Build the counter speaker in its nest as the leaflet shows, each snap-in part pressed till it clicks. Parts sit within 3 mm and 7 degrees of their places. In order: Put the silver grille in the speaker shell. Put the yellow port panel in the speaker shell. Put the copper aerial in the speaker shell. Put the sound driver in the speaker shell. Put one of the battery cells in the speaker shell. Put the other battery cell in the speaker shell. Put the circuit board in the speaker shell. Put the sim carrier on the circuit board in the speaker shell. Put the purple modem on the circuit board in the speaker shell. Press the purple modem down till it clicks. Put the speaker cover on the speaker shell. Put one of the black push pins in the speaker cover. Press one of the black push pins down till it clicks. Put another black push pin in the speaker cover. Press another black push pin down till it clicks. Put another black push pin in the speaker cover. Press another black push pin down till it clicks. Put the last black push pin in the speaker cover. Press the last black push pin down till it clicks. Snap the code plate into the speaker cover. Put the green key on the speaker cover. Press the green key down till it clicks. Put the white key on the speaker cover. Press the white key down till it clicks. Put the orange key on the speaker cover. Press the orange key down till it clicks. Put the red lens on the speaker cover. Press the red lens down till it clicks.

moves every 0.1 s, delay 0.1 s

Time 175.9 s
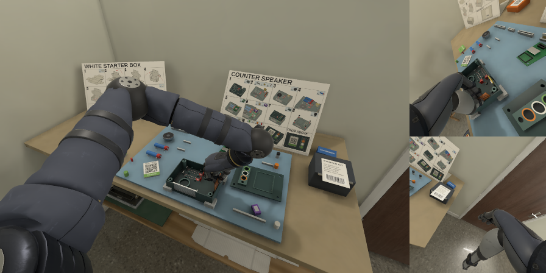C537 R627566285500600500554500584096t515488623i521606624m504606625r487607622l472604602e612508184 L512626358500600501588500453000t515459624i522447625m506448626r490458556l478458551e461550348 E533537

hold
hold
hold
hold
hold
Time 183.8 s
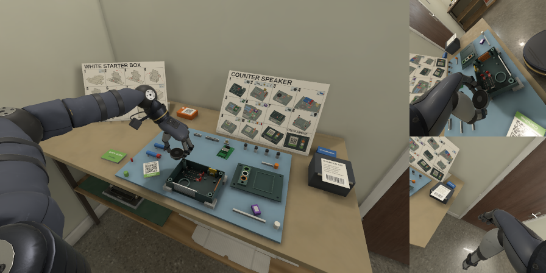C537 R627566285500600500554500584096t515488623i521606624m504606625r487607622l472604602e612508184 L478619379492599509407489534042t515482624i524425625m506425625r490458556l478459551e406559331 E533537

L513503463498525504500e508498506
L511506470498522504500
L507513482499515503500
L503518492499508502500
L501518498499504501500
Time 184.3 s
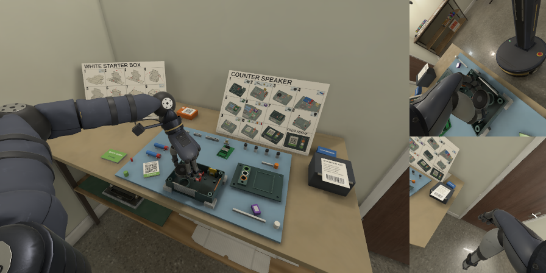C537 R627566285500600500554500584096t515488623i521606624m504606625r487607622l472604602e612508184 L483623364489599511427484567042t515482624i524425625m506425625r490458556l478459551e410559334 E533537

L500514500500501500500
L500507500
hold
hold
hold
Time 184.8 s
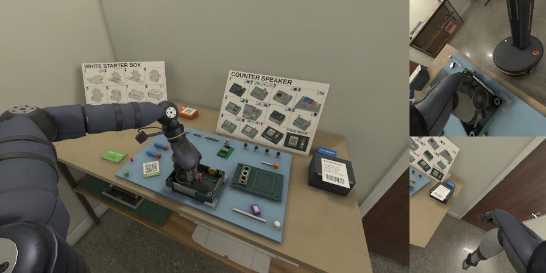C537 R627566285500600500554500584096t515488623i521606624m504606625r487607622l472604602e612508184 L483628364489599511429484568042t515482624i524425625m506425625r490458556l478459551e411560335 E533537

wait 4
L501500500500500499500
L501502500
L501505500
L502504498
L503502496t503478495i498512498r500499499
L501501498497500496500
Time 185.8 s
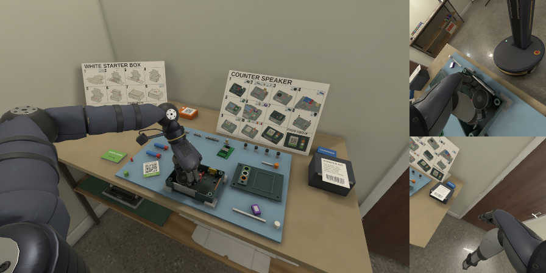C537 R627566285500600500554500584096t515488623i521606624m504606625r487607622l472604602e612508184 L484630363490599511429485568042t515482624i524425625m506425625r490458556l478459551e411561335 E533537

L498501502493500492500
L497501503492500492500
L497502503493500493500
L498504502
L499505501500500500500
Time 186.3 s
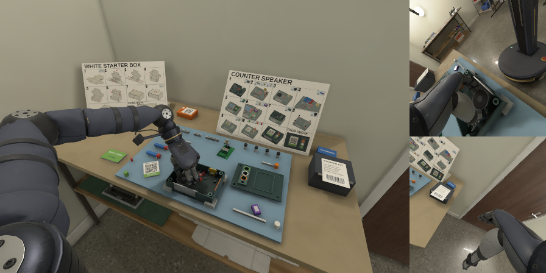C537 R627566285500600500554500584096t515488623i521606624m504606625r487607622l472604602e612508184 L483631364502600500428501569042t516483624i523425625m506426625r490457556l478459551e410563334 E533537

hold
hold
hold
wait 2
L500500500t500489498i499506499m500505499
Lt500499500i500501500m500501500
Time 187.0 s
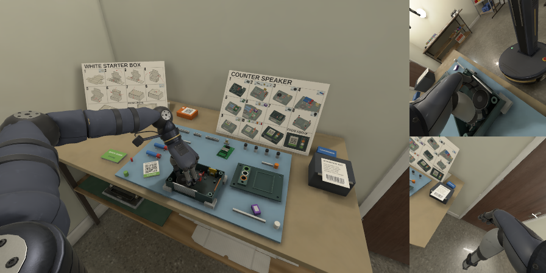C537 R627566285500600500554500584096t515488623i521606624m504606625r487607622l472604602e612508184 L483632364501600500428500569043t516483624i523425625m506426625r490457556l478459551e411563335 E533537

Lt500501500i500498500m500499500
Lt500502500i500497500m500497500
Lt500503500i500496500m500496500
Lt500506500i500494500m500494500r500501502l500501501
Lt500504500i500496500r500504503l501503503
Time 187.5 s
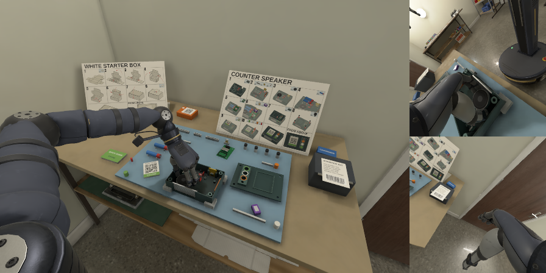C537 R627566285500600500554500584096t515488623i521606624m504606625r487607622l472604602e612508184 L483632364501600500428500569052t516487624i524419626m506420626r490457556l478459551e411563335 E533537

Lr500502506l500502505
Lr500501504
Lt499501500r500500503l500500502
L500496500r500500502l501500502
L500490500t499502500r500500502
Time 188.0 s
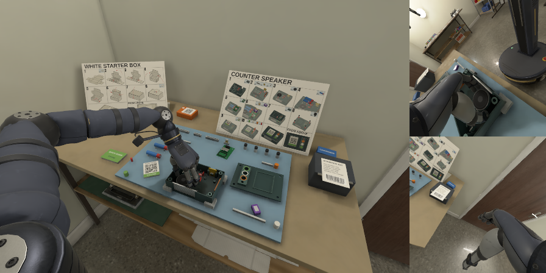C537 R627566285500600500554500584096t515488623i521606624m504606625r487607622l472604602e612508184 L483632364501600501428500569057t515489624i524417626m506418626r490460562l478461556e410563335 E533537

L500484500t500501500r500500502l501500502
L500480501t501500500r500500502l500500502
L502481502t500499500r500500502
L503485502l500500501
L502490502r500500501
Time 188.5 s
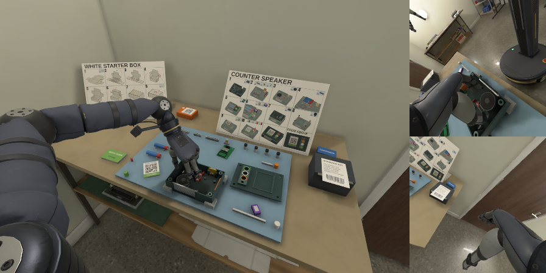C537 R627566285500600500554500584096t515488623i521606624m504606625r487607622l472604602e612508184 L484622365501600501428500569057t515490624i524417626m506418626r490460565l479461559e410561334 E533537

hold
hold
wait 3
Lt500501500i500499500
Lt500505501i498493501m500511496
Lt500513501i495485501m499530479
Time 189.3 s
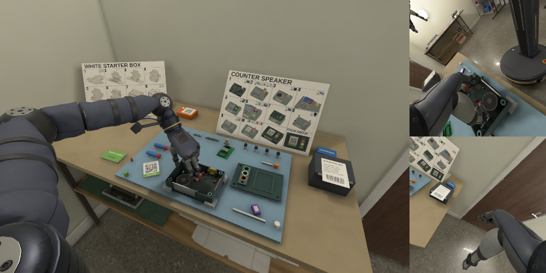C537 R627566285500600500554500584096t515488623i521606624m504606625r487607622l472604602e612508184 L484621365501600500428500569058t515491625i523415626m506421625r490460566l479461559e410561334 E533537

Lt500519499i494482499m500535462
Lt501516498i494486497m501524460
hold
Lt500504499
Lm500500495
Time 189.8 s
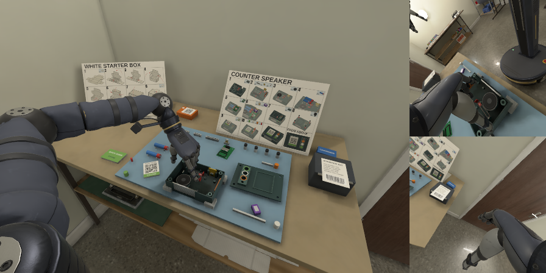C537 R627566285500600500554500584096t515488623i521606624m504606625r487607622l472604602e612508184 L484621365501600500428500569070t515511623i516396624m506457579r490460566l479461559e410561334 E533537

Lm500499496
L497500504t500491501i500508501
L490499511500499500500t500488501i500512501e499496501
L482499519500497500500t500492501
L475499527500495500500t500494500i500501499
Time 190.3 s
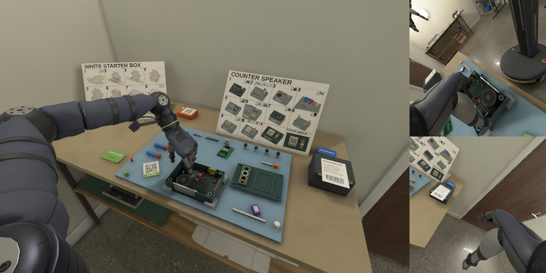C537 R627566285500600500554500584096t515488623i521606624m504606625r487607622l472604602e612508184 L480621370501600501426500568054t515502624i515408626m506456575r490460566l479461559e410561334 E533537

L469499532500493500500t500498500
L466498535500492501500t500490501i500507501m500500498r500500499
L466498536500491501500t500499500i500503500m500500499r499500500
L467499537500491500500t500491500i500507500
L468500535500491500500t500503499i500497499m500500501r500500501e512500508
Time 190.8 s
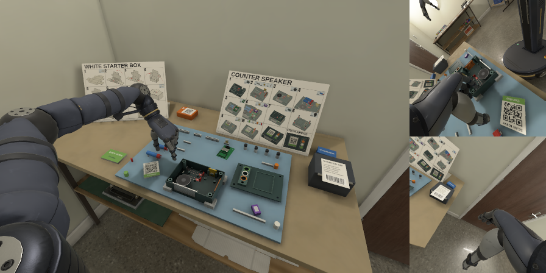C537 R627566285500600500554500584096t515488623i521606624m504606625r487607622l472604602e612508184 L462621389501600500417501555046t515495625i515411626m506456573r490460565l479461559e412562336 E533537

L471502531500491501500e514499509
L476504526500491501500t500505500
L481508521501492501500
L487510514501495501500
L494512507500497501500
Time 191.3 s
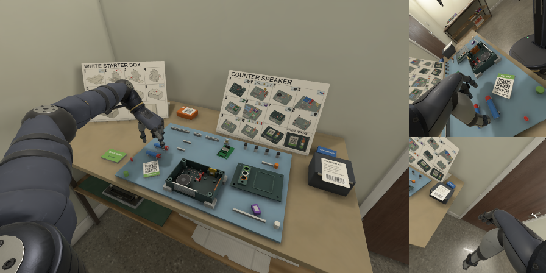C537 R627565285500600500554500584096t515488623i521606624m504606625r487607622l472604602e612508184 L450623402501600500409501542051t515498625i515408625m506456574r490460566l479461559e419563340 E533537

L498509503
hold
hold
L500500499
hold
